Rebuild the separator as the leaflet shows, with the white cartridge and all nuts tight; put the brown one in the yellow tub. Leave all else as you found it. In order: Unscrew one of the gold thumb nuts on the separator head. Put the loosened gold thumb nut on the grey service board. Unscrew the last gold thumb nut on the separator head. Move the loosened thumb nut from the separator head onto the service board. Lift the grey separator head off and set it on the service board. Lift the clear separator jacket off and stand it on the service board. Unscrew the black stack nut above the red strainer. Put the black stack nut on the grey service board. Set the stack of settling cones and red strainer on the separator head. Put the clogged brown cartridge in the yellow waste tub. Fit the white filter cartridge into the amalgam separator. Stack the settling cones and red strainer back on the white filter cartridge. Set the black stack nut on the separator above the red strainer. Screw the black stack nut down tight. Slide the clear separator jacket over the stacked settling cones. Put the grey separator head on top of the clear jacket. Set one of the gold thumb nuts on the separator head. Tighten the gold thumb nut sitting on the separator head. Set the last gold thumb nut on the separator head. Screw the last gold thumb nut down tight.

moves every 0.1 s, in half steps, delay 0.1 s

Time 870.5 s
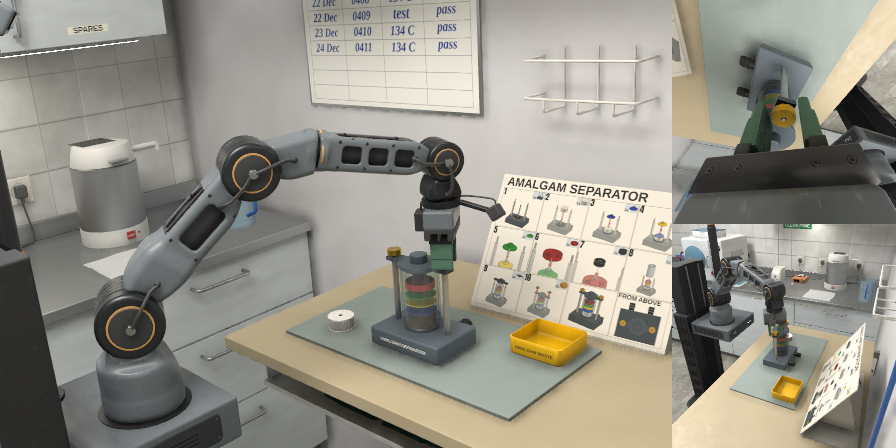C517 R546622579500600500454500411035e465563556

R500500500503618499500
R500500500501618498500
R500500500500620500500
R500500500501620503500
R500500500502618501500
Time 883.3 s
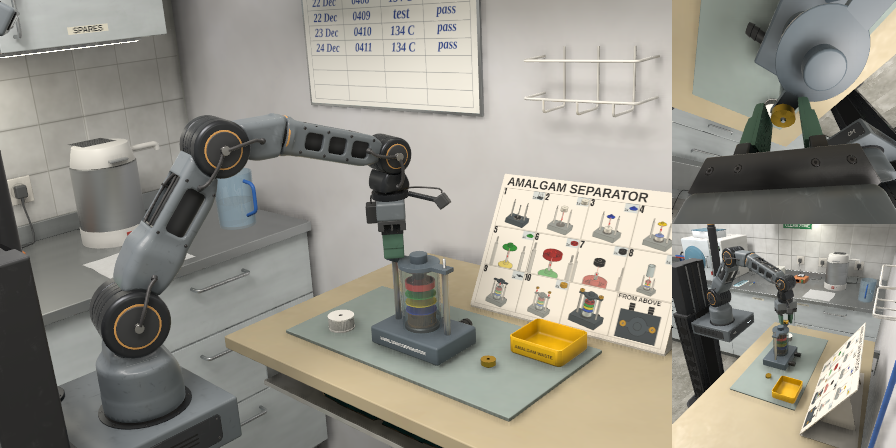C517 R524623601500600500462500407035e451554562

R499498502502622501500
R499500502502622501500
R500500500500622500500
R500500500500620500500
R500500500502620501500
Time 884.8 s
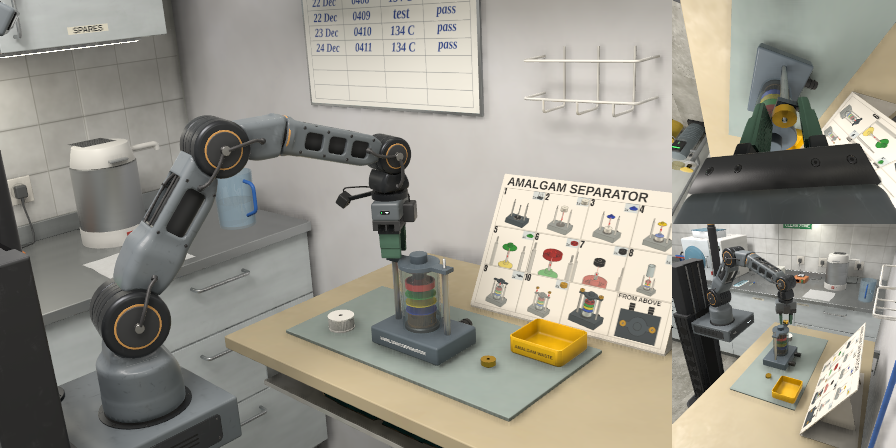C517 R524623601500600500548500588035e451554562

R500500500502622501500
R500500500500622500500
R500500500500620500500
R500500500502620501500
R500500500502622501500
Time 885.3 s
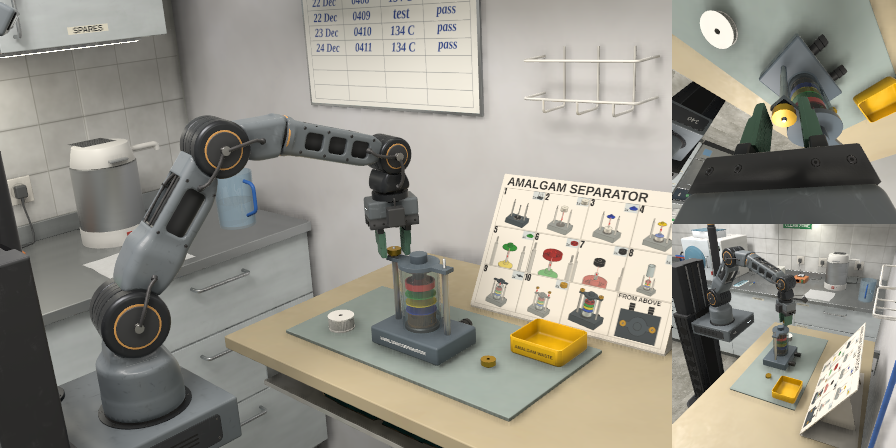C517 R524623601500600500600500495035e451554562

R500498500500622500500
R500500500500598500482
R500500500500556500500
R500500500500522500500
hold
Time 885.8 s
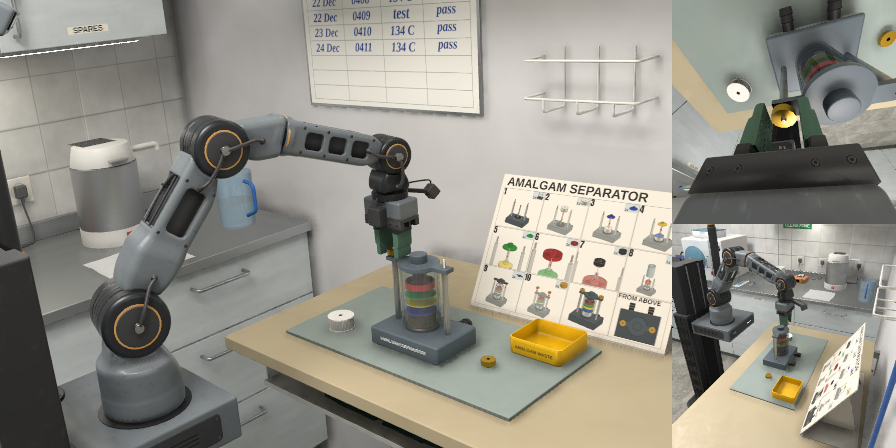C517 R524623601500600500565500424034e451554562

hold
hold
hold
hold
R500500500500450500500
R500500500500400500500
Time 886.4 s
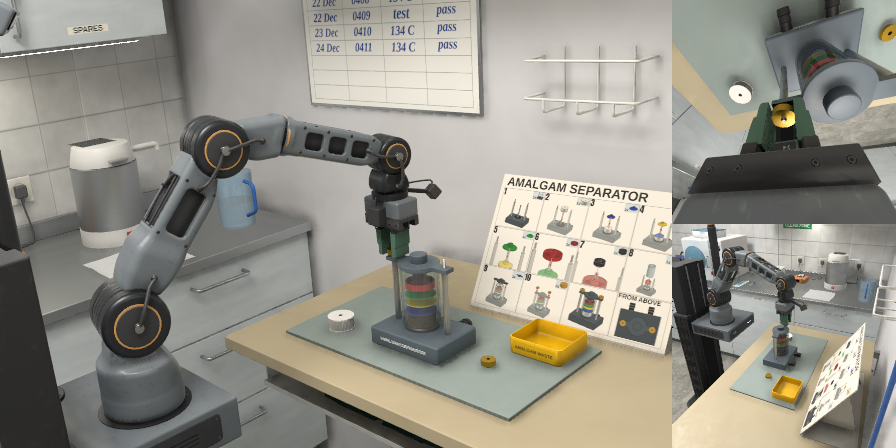C517 R524623602500600500574500433025e451554562

R500500500500380500500
R500500500500380500500
R500500500498378499500
R500500500498378499500
R498500499498378499500
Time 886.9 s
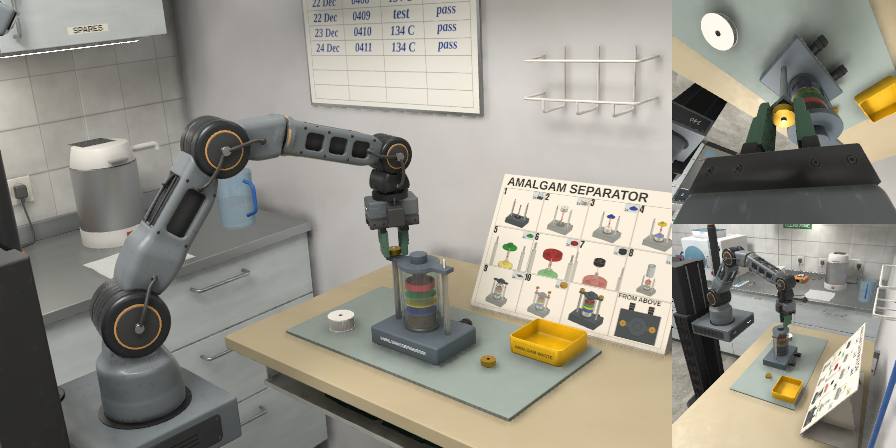C517 R524623601499600500593501536025e451554562

R498500499498378499500
R498500499498378499500
R498500499498378499500
R498500499500378500500
R498500499500380500500
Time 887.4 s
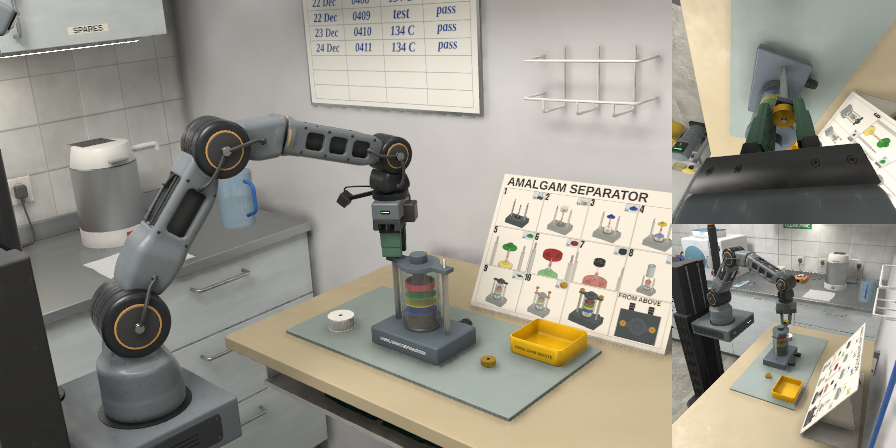C517 R525623602499600500496500600025e451554562

R498500499498378499500
R498500499499378497500
R498500499498380499500
R498500499498380499500
R499500497498378499500
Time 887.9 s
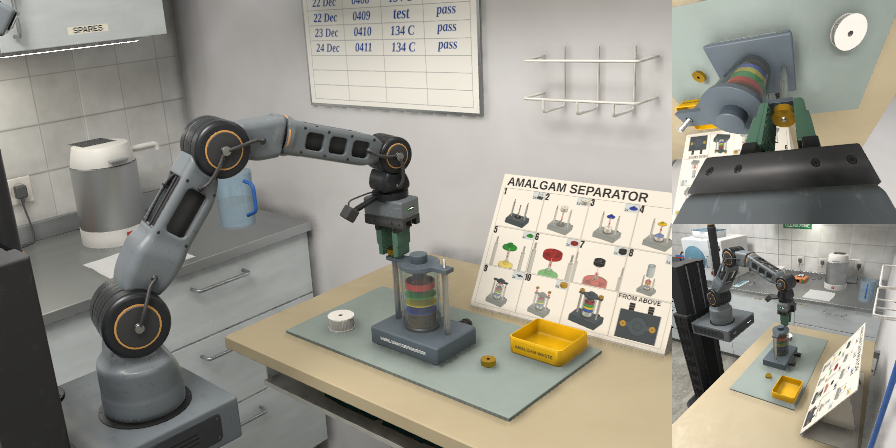C517 R524623602500600500414499550025e451554562

R499500497498378499500
R499500497498378499500
R499500497499378497500
R499500497499378497500
R499500497499380497500
